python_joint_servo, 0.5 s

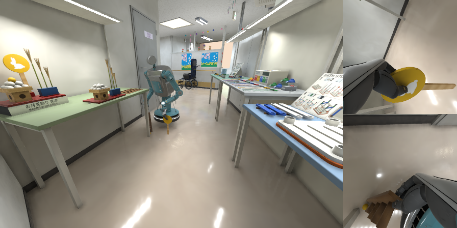R joints -2 12 -18 92 16 -53 132, 312 -143 271, 33 69 -64, -35 -54 -76, 7, tips 14 32 125, 22 53 125, 4 55 126. L joints -2 27 -24 101 -38 -73 68, 338 381 337, -22 43 -88, -87 -49 -2, 4, tips 15 -35 124, 21 -53 126, 5 -54 125. Torso joints 21. Base. Camera 1412 1564 1036, -65 -67 -37, -71 70 -1
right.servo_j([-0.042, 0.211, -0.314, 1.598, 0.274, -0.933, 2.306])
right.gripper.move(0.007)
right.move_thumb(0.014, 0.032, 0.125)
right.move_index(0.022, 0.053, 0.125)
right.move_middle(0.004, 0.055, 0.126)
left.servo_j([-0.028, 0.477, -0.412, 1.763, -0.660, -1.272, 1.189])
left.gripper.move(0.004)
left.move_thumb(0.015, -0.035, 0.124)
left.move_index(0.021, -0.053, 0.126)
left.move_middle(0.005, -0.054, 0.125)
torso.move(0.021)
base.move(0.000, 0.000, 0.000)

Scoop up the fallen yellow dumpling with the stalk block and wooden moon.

right.servo_j([-0.058, 0.197, -0.378, 1.589, 0.241, -0.896, 2.482])
right.gripper.move(0.000)
right.move_thumb(0.019, 0.068, 0.108)
right.move_index(0.019, 0.034, 0.116)
right.move_middle(0.005, 0.047, 0.122)
left.servo_j([-0.026, 0.476, -0.413, 1.759, -0.660, -1.271, 1.190])
left.gripper.move(0.000)
left.move_thumb(0.016, -0.050, 0.119)
left.move_index(0.020, -0.043, 0.122)
left.move_middle(0.004, -0.049, 0.123)
torso.move(0.022)
